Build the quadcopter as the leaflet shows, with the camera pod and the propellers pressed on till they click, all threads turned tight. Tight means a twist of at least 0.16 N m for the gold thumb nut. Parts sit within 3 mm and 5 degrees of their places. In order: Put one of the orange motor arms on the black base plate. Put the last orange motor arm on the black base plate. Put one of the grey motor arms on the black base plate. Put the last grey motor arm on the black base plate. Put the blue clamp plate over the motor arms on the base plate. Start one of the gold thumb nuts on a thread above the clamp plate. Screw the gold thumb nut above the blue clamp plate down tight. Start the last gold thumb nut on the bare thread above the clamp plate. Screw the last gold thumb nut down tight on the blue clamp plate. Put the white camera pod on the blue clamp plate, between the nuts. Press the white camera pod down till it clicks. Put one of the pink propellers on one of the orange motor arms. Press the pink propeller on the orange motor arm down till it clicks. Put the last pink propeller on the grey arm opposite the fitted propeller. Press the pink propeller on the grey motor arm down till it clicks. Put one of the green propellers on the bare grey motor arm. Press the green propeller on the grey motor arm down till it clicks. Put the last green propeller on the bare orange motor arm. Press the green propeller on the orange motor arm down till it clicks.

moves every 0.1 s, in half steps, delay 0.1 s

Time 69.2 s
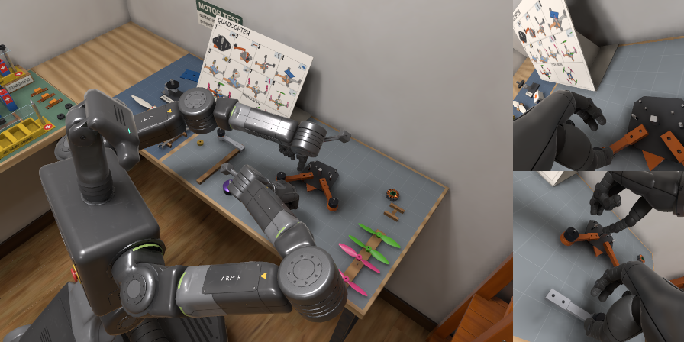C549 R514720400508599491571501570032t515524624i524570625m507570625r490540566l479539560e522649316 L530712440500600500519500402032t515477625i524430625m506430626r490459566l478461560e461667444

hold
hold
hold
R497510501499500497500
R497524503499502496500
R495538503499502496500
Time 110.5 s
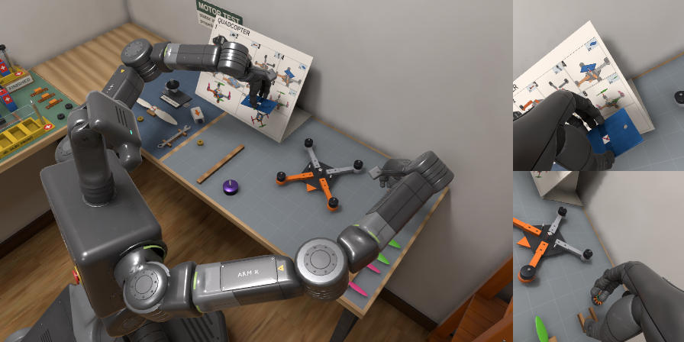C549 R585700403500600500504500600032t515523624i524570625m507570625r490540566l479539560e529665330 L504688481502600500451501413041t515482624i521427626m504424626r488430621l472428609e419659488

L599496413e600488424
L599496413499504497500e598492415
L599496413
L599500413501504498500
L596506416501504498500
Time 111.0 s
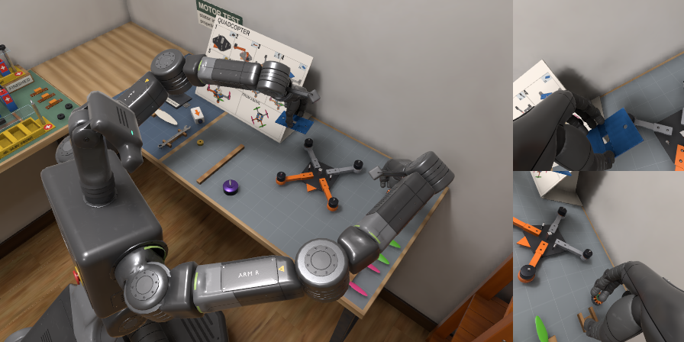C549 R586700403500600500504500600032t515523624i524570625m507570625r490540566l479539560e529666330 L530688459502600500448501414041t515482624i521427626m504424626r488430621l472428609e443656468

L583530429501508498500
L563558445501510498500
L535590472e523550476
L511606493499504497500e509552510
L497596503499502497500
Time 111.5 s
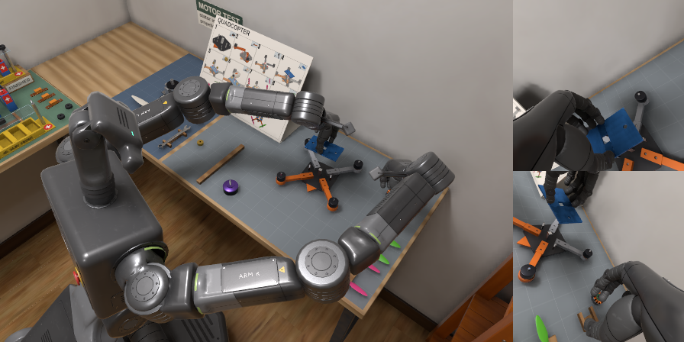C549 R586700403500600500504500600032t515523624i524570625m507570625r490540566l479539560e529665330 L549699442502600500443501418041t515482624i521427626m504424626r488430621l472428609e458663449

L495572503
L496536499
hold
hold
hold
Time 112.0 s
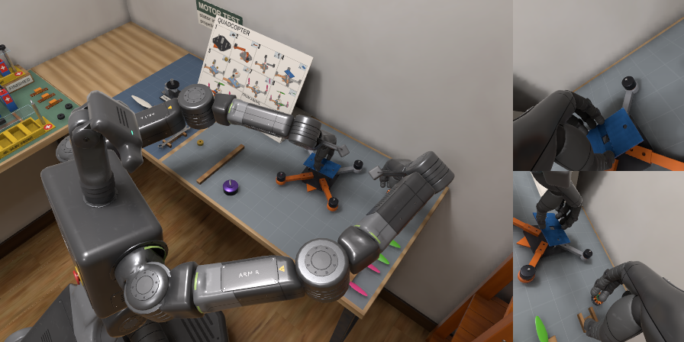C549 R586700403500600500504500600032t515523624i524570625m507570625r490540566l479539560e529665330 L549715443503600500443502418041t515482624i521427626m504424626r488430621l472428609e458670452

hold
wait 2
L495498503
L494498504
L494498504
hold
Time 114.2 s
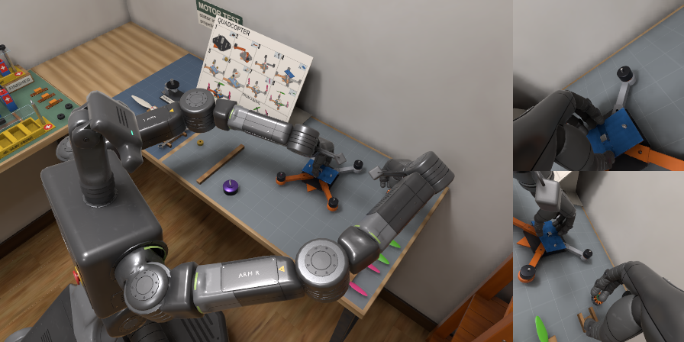C549 R586700403500600500504500600032t515523624i524570625m507570625r490540566l479539560e529665330 L549724444503600500443502418041t515482624i521427626m504424626r488430621l472428609e458675454

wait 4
L497498501r500501500
Lt501495499i500501499m500502499r500497500l500497500
Lt500502500i500496500m500497500r500491500l500492500
Lt500507500i500492500m500494500r500488500l500489500
Lt500508500i500492500m500494500r500491500l500491500
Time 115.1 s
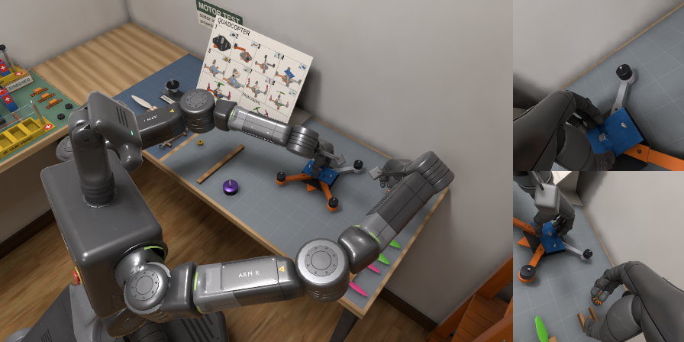C549 R585700403500600500504500600032t515523624i524570625m507570625r490540566l479539560e529665330 L549725444503600500443502418042t515481624i521426625m504424625r488427621l472424609e458676454

Lr500495500
Lt500502500
hold
L496494499
L496482499
L496466501
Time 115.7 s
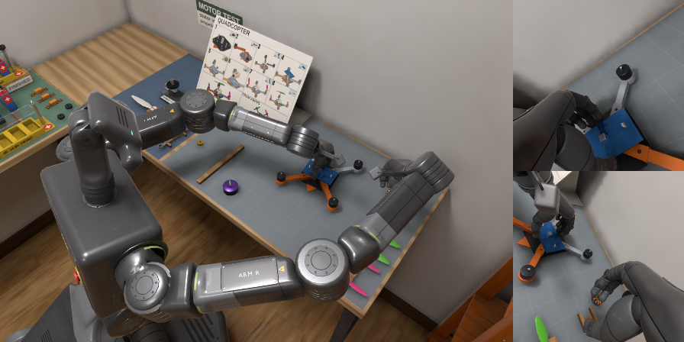C549 R585700403500600500504500600032t515523624i524570625m507570625r490540566l479539560e529665330 L549725444503600500443502418056t515489624i521418625m504418625r488417621l472415609e458676454

L497452501499500502500e502472488
L497446501501498504500
L498450499501500504500
L496464499501500504500
L496478501
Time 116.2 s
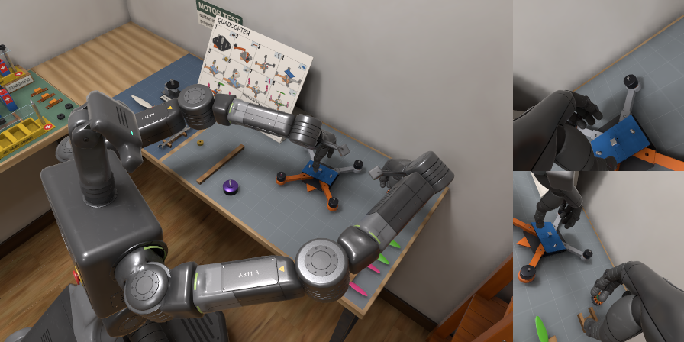C549 R585700403500600500504500600032t515523624i524570625m507570625r490540566l479539560e529665330 L549714444501600500443501418056t515489624i521418625m504418625r488417621l472415609e459670452

hold
hold
hold
R475496494500506500500 L471484505501506498500
R452496486500512500500 L441466512501510498500
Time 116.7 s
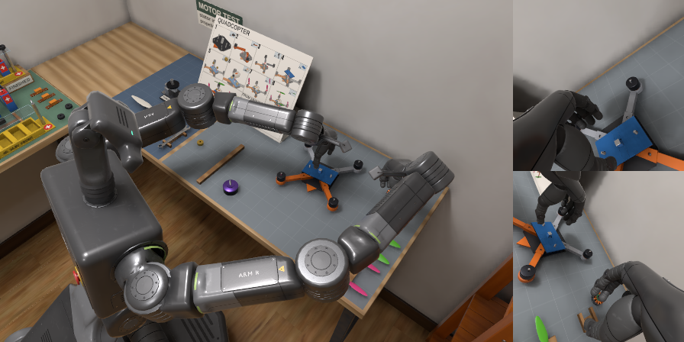C549 R585700403500600500504500600032t515523624i524570625m507570625r490540566l479539560e529665330 L548712444500600500443500418056t515489624i521418625m504418625r488417621l472415609e459669451

R432496477500516500500 L413450519500516500500
R424494476500518500500 L403444520500518500500e431468586
R433498480500518500500 L411452519499516502500e437470569
R449500487500514500500 L432464513499512502500
R473500493 L464480507
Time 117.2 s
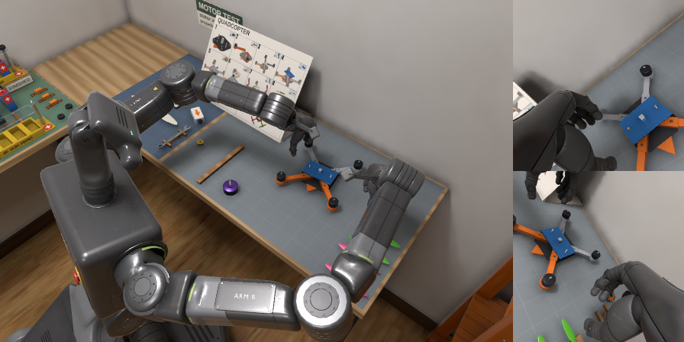C549 R571700398500600500517500598032t515523624i524570625m507570625r490540566l479539560e528664310 L530702448501600501434501425056t515489624i521418625m504418625r488417621l472415609e445662470

hold
hold
hold
hold
hold
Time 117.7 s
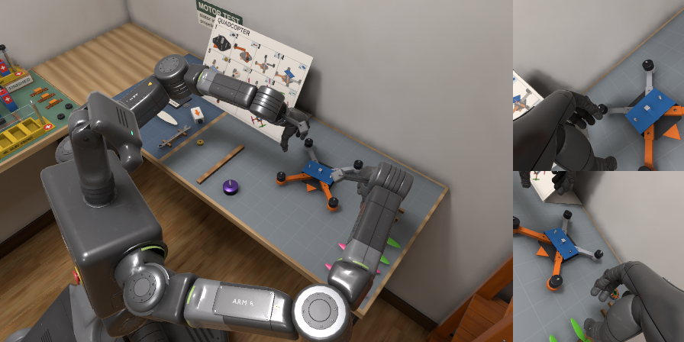C549 R568700397500600500520500598032t515523624i524570625m507570625r490540566l479539560e527664307 L526700448500600501432500427056t515489624i521418625m504418625r488417621l472415609e442661473

R496496501
R496496501
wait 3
B500499504
R497496501 B500496514
B500492528
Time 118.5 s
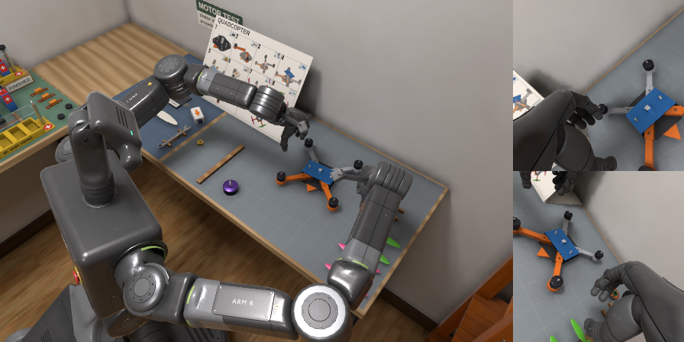C549 R568700398500600500520500598032t515523624i524570625m507570625r490540566l479539560e527664307 L526700449500600501432500427056t515489624i521418625m504418625r488417621l472415609e441661473

B501488541
B501485553
B501483563
B501482568
B502481571
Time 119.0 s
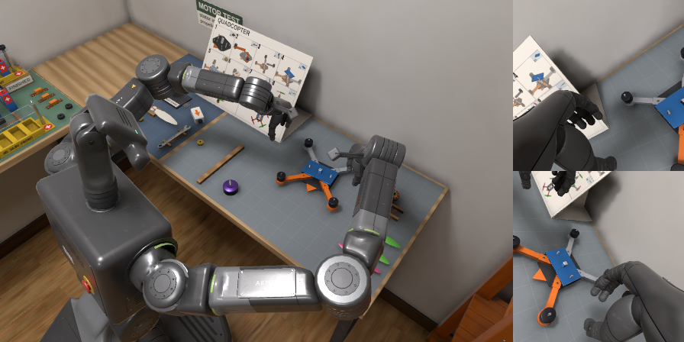C549 R564700420500600500503500600032t515523624i524570625m507570625r490540566l479539560e539664324 L514700463500600501445500416056t515489624i521418625m504418625r488417621l472415609e427661472

B502480571
B501481568
B501483562
B501485554
B501489541
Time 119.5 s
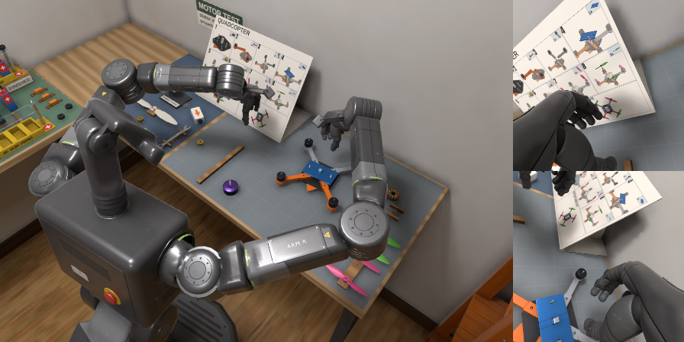C549 R552700451500600500477500597032t515523624i524570625m507570625r490540566l479539560e552664352 L492700480499600500469500405056t515489624i521418625m504418625r488417621l472415609e405661466

B500492528
B500496514
R497496497
hold
hold
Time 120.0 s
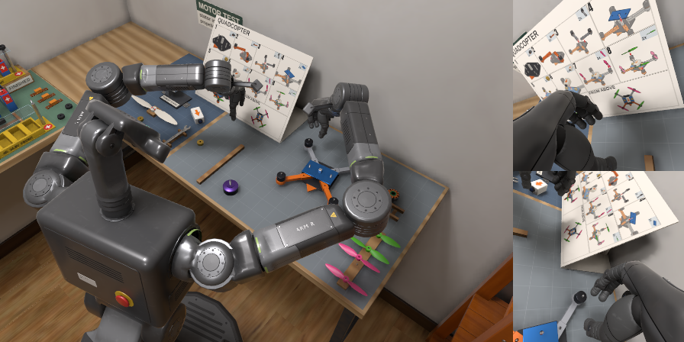C549 R545700461500600500468500595032t515523624i524570625m507570625r490540566l479539560e555664363 L483700484500600500478500403056t515489624i521418625m504418625r488417621l472415609e398661463

hold
hold
R469502504500494500500t500499500i499501500m500501500 L471494486500510500500
R437506511500486500500 L441492469500520500500
R403508518500478500500 L409488457501532498500
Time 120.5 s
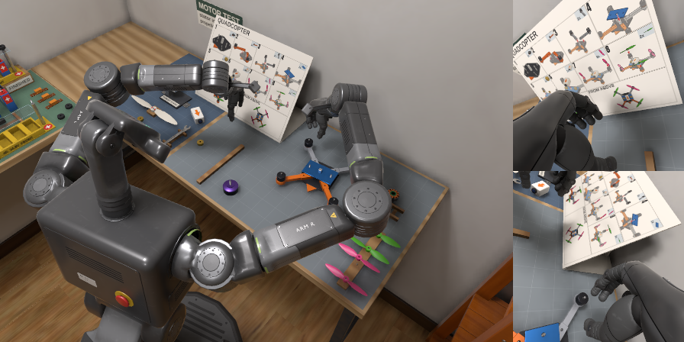C549 R540701462500600500464500593034t515523624i523571625m507571625r490540566l479539560e555664364 L479699482499600501471500404056t515489624i521418625m504418625r488417621l472415609e392661464

R385510522500474500500e485494539 L391486447498538499500
R376516524500470500500 L383484441498542499500
R377516522501470498500 L383484440498544499500e366506491
R377518522500470500500 L382484437499546502500e363512481
R374514523500470500500 L382484437499544502500e362518470
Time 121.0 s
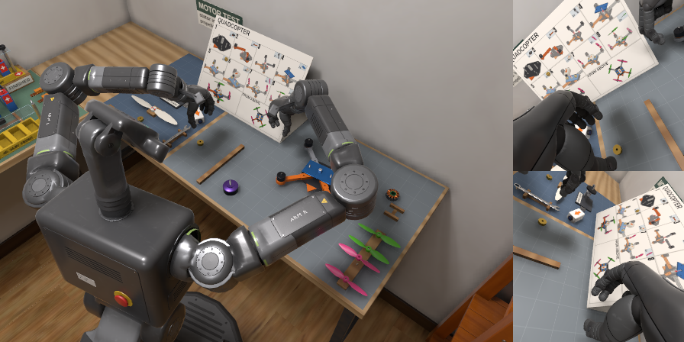C549 R514704468501600500445500583034t515522624i523571625m507571625r490540566l479539560e551663373 L454696469501600501443501418056t515489624i521418625m504418625r488417621l472415609e366663465

R376516524500470500500 L385486440497542501500
R374516523502470501500 L392486445497540501500
R377518522499472502500 L413492456497532501500
R378516524501470503500e444510572 L439492467500524500500
R380516523502470501500e435508573 L468494481500514500500
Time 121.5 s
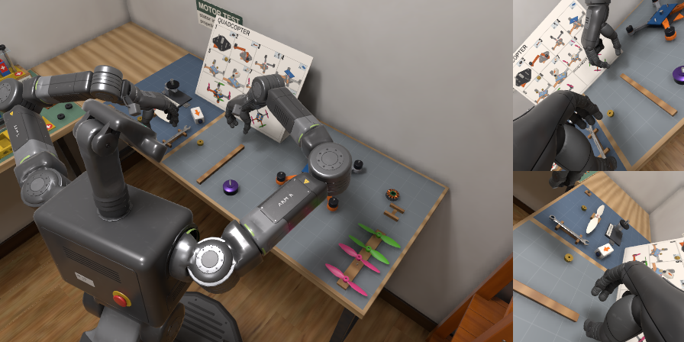C549 R479709474500600499423500564034t515522624i523571625m507571625r490540566l479539560e538665394 L427693456500600501419501441056t515489624i521418625m504418625r488417621l472415609e333669454

R380518523502470501500e430510569
R387524521500474500500
R399538517500476500500
R431544511502484501500
R465542503502492501500
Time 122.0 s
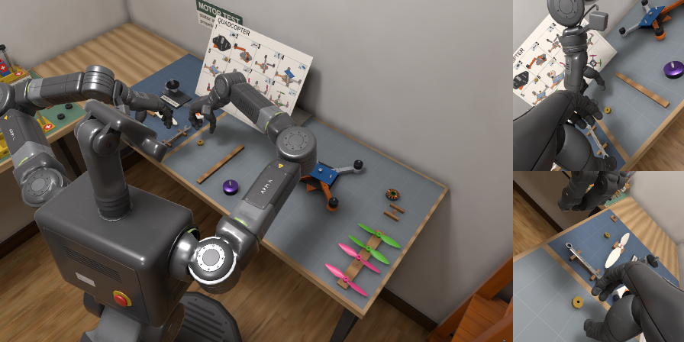C549 R454716480501600499412501547034t515522624i523571625m507571625r490540566l479539560e524668407 L425693455500600500417501444056t515489624i521418625m504418625r488417621l472415609e331670453

R490528499
R499510497
hold
L499498497
hold
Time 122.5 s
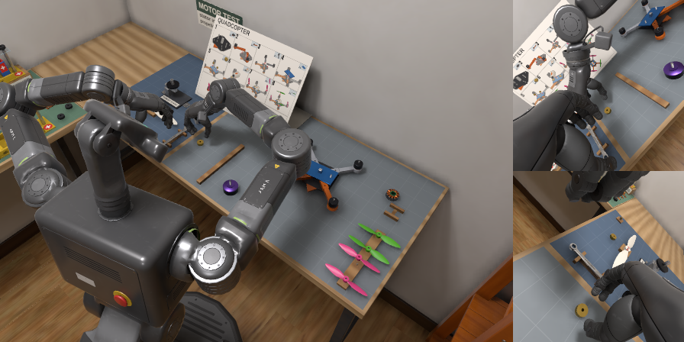C549 R452721480500600500411500545034t515522624i523571625m507571625r490540566l479539560e521672410 L426693455500600500417501444056t515489624i521418625m504418625r488417621l472415609e331669453

hold
R503498497
R506498496 L504498495
R506500496 L506498496
hold
hold
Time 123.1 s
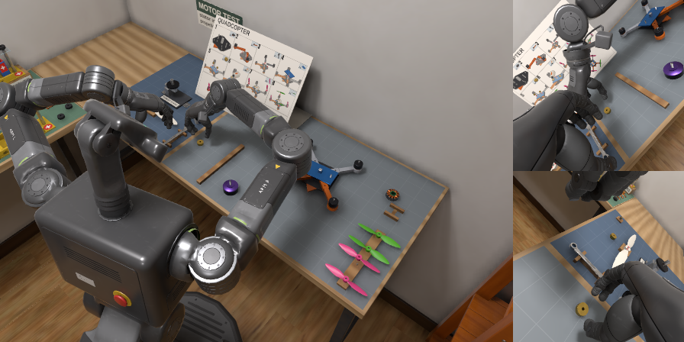C549 R452721480500600500411500545034t515522624i523571625m507571625r490540566l479539560e521672409 L426693455500600500417501444056t515489624i521418625m504418625r488417621l472415609e331669454

hold
R499508497500498500500
R494522498e494508504
R494534498e497516503
R494538498e497520503
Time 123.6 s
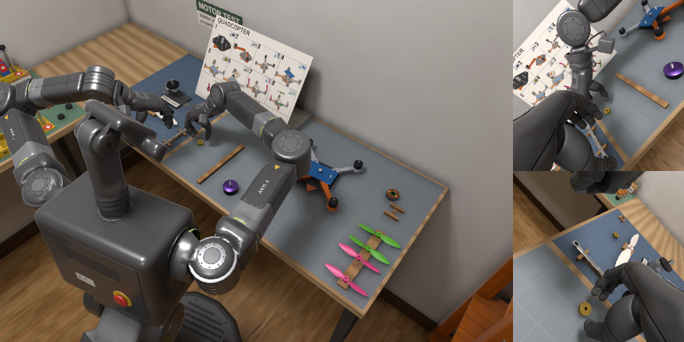C549 R452724480500600500410500544034t515522624i523571625m507571625r490540566l479539560e521673410 L426693455500600500417501444056t515489624i521418625m504418625r488417621l472415609e332669454

R497536497499500502500e499520502
R499526497
R501514496
hold
hold
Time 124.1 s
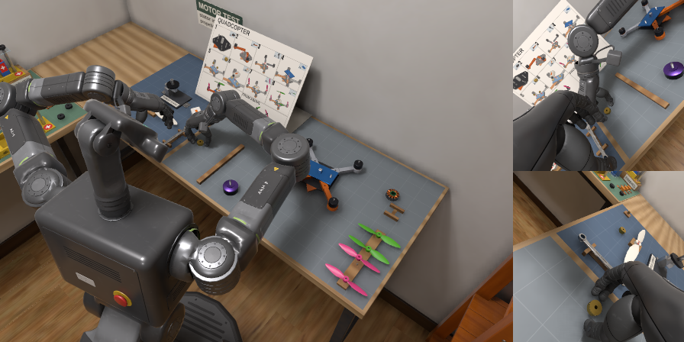C549 R451731480500600499410500544034t515522624i523571625m507571625r490540566l479539560e521677410 L426693455500600500417501444056t515489624i521418625m504418625r488417621l472415609e332669454

Rt500503500i500497500m500497500
R503498499t500505500i500495500m500495500
Rm500495500
Rt500504500i500495500m500495500
Rt500504500i500496500
Rt501511497i500495498m499495498r500500499l500501499
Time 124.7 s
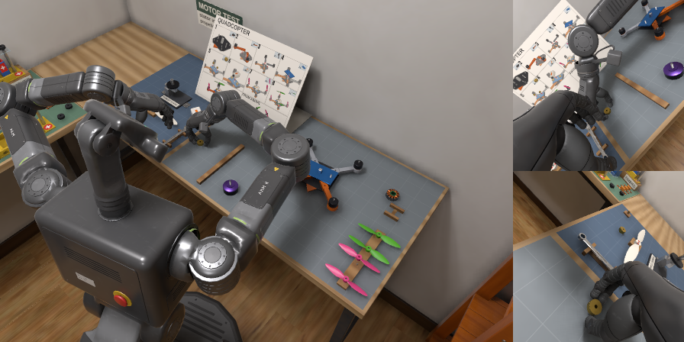C549 R451731480500600499410500544024t515527624i523566625m507565625r490540566l479539560e521677410 L426693455500600500417501444056t515489624i521418625m504418625r488417621l472415609e332669454

Rt503525491i499488496m499488495r500500497l500500497
Rt503526490i498487496m499487495l501500497
Rt502519494i498489497m500491497r500500497l501500497
Rt502517494r500500497l501501497
Rt501514495i499492497m500494497r500500497
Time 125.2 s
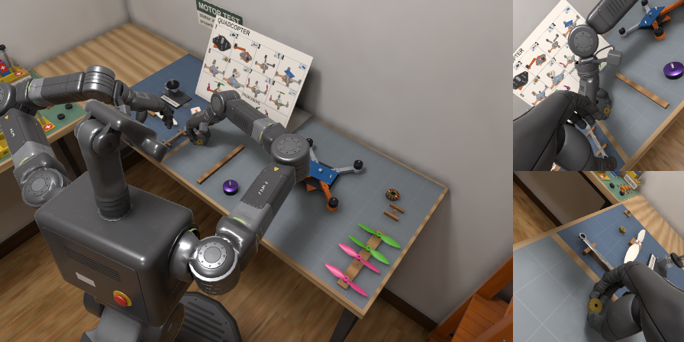C549 R451731480500600499410500544013t515534623i523563625m506560624r490540563l479539556e521677410 L426693455500600500417501444056t515489624i521418625m504418625r488417621l472415609e332669454

R501492498t501509497i499494498m500497498r500500497l500500498
R501486498t500505498i500496499m500498499r500500497l500500498
R501478498t500503499i500497499m500499500l500500498
R501474496m500499500r500501498l500501498
R501466496t500506499i499496499m500498499
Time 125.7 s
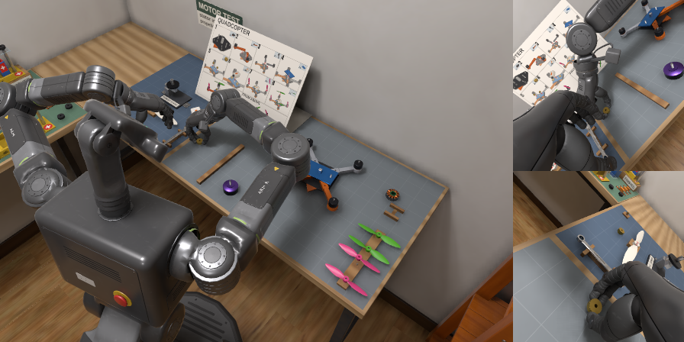C549 R451729480500600500410500544015t515532623i524563625m507561624r491540558l479540553e521676410 L426693455500600500417501444056t515489624i521418625m504418625r488417621l472415609e332669454

R501462496t501508498r499501499l500501499
R501460498i499495499m500497499r499501499l500501499
R501464498t501508498
R501478498r500501499
Rt501507498r500501499
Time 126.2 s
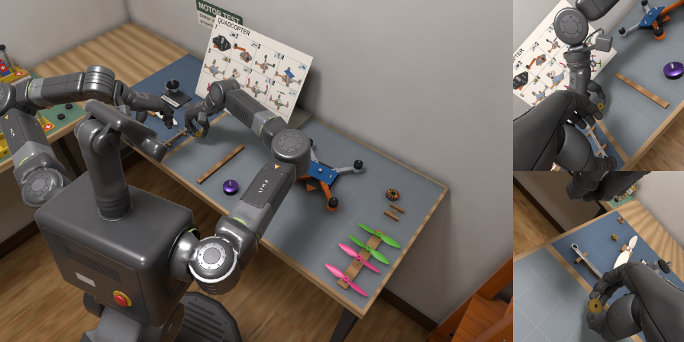C549 R451721480500600500410500544015t515532623i524563625m507561624r490541557l478541551e521672410 L426693455500600500417501444056t515489624i521418625m504418625r488417621l472415609e332669454

Rt501505499i499496499
Rt501504499m500498499r500501500
Rm500499500l500500501
R499496496t500504499i500497499r500500501 Lt505498501i500496500m500499500
Lt530482499i501484499m500488502r500495501l500499500
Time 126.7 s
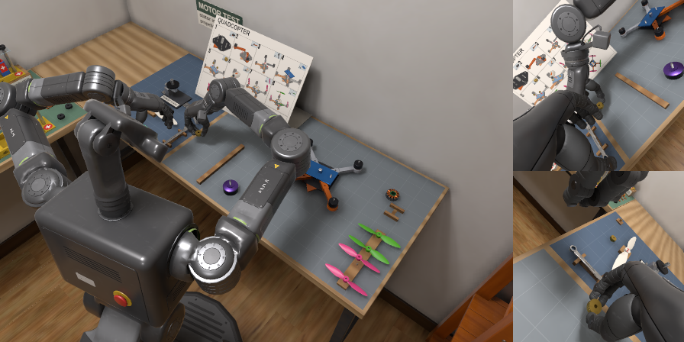C549 R451720480500600499410500544015t515532624i523562625m507561624r490543556l478542551e521672410 L426693455500600500417501444056t515489624i521418625m504418625r488417621l472415609e332669454

Lt550459486i502464491m500463499r499483500l498493498
Rr500500501 Lt547439468i504454481m500444486r497464494l494482493
Lt518432456i504460475m500451480r496450480l490469482
Lt489445461r496459477l491471479
Lt482469479i501490490m500488490l494482484
